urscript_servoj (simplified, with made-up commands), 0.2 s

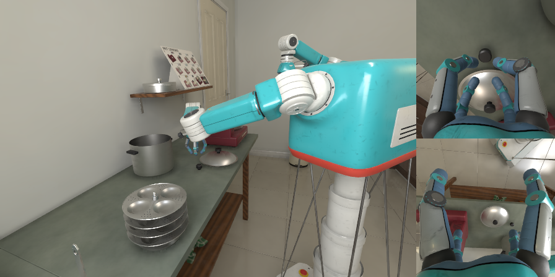R joints 92 36 -48 96 100 -115 -8, 409 -90 383, 0 0 -100, 0 100 0, 126, tips 0 -73 123, 72 0 123, 0 72 123, -72 0 123. L joints 53 48 -42 72 -113 94 86, 545 359 102, 0 0 -100, 49 87 0, 35, tips 0 24 123, 23 0 123, 0 -24 123, -24 0 123. Torso joints 486. Base. Camera -364 736 467, 86 -42 -29, -45 -89 -5
right: servoj([1.6044, 0.6226, -0.8368, 1.6753, 1.7449, -2.0069, -0.1324])
right: rq_move(0)
right: set_thumb([0.000, -0.073, 0.123])
right: set_index([0.072, 0.000, 0.123])
right: set_middle([0.000, 0.072, 0.123])
right: set_ring([-0.072, 0.000, 0.123])
left: servoj([0.9230, 0.8371, -0.7327, 1.2591, -1.9738, 1.6398, 1.5048])
left: rq_move(185)
left: set_thumb([0.000, 0.024, 0.123])
left: set_index([0.023, 0.000, 0.123])
left: set_middle([0.000, -0.024, 0.123])
left: set_ring([-0.024, 0.000, 0.123])
set_torso([0.486])
set_base([0.000, 0.000, 0.0000])

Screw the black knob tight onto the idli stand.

right: servoj([1.6042, 0.6229, -0.8363, 1.6762, 1.7457, -2.0069, -0.1316])
left: servoj([0.9063, 0.8027, -0.7444, 1.2229, -1.9965, 1.5959, 1.5390])
left: rq_move(155)
left: set_thumb([0.000, 0.031, 0.123])
left: set_index([0.032, 0.000, 0.123])
left: set_middle([0.000, -0.032, 0.123])
left: set_ring([-0.032, 0.000, 0.123])
set_base([0.000, 0.000, -0.0003])
